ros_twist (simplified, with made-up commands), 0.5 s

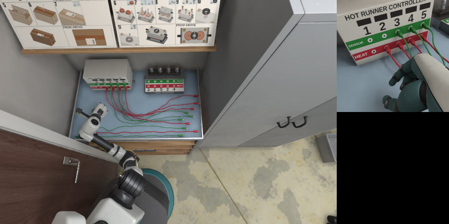R 537 -389 981, 66 -2 -75, -7 -100 -3, 10, tips 15 30 124, 16 65 126, 6 43 74, -10 41 65, -22 39 59. Base. Camera -114 -293 2094, 20 -28 -94, -83 -56 -1

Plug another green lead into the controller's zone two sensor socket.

twist: {linear: {x: -0.037, y: 0.129, z: -0.019}, angular: {x: -0.01, y: -0.06, z: 1.11}}
gripper: {position: 0.009}
thumb: {thumb_x: 0.000, thumb_y: 0.000, thumb_z: 0.000}
index: {index_x: 0.000, index_y: 0.000, index_z: 0.000}
middle: {middle_x: 0.000, middle_y: 0.000, middle_z: 0.000}
ring: {ring_x: 0.000, ring_y: -0.002, ring_z: 0.000}
little: {little_x: 0.000, little_y: 0.000, little_z: 0.000}
cmd_vel: {linear: {x: 0.000, y: 0.000}, angular: {z: 0.000}}
